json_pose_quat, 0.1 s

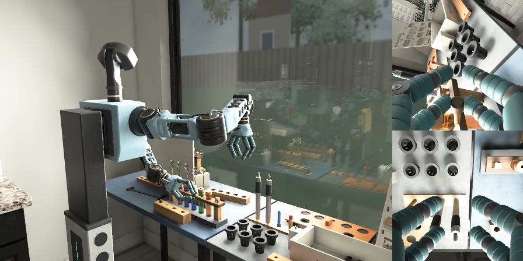R 383 -419 340, 0 0 -100, 0 100 0, 28, tips 18 -23 131, 19 22 131, -19 22 131, -19 -22 131. L 260 -244 152, 23 -92 -32, -48 18 -86, 8, tips 19 12 131, 19 -12 131, -19 -14 131, -19 13 131. Base. Camera -636 -1184 673, 69 70 -18, 71 -71 -2
{"right": {"position": [0.383, -0.419, 0.340], "rotation": [0.000, 0.001, -1.000, -0.002], "gripper": 0.028, "thumb": [0.018, -0.023, 0.131], "index": [0.019, 0.022, 0.131], "middle": [-0.019, 0.022, 0.131], "ring": [-0.019, -0.022, 0.131]}, "left": {"position": [0.260, -0.244, 0.152], "rotation": [0.057, 0.271, -0.765, 0.581], "gripper": 0.008, "thumb": [0.019, 0.012, 0.131], "index": [0.019, -0.012, 0.131], "middle": [-0.019, -0.014, 0.131], "ring": [-0.019, 0.013, 0.131]}, "base": [0.000, 0.000, 0.000]}

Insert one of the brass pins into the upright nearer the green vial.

{"right": {"gripper": 0.029, "ring": [-0.019, -0.023, 0.131]}, "left": {"position": [0.258, -0.288, 0.150], "rotation": [-0.022, 0.198, -0.779, 0.594], "thumb": [0.019, 0.012, 0.132], "middle": [-0.019, -0.002, 0.127], "ring": [-0.019, 0.001, 0.127]}}
